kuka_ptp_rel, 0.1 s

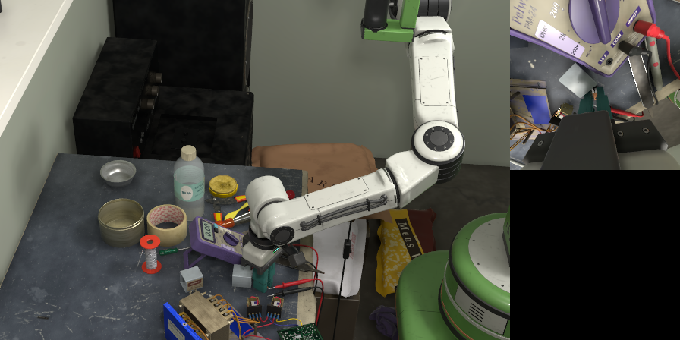R joints -99 71 100 77 -73 -77 51, 620 424 772, 0 0 -100, -53 -85 0, 10. Torso joints 409. Camera 600 1589 1996, 3 -78 -62, -100 -7 4

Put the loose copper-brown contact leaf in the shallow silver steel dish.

PTP_REL {A1 -0.18, A2 0.62, A3 -0.49, A4 0.75, A5 -0.40, A6 -0.77, A7 -0.29}
GRIP(7.9)
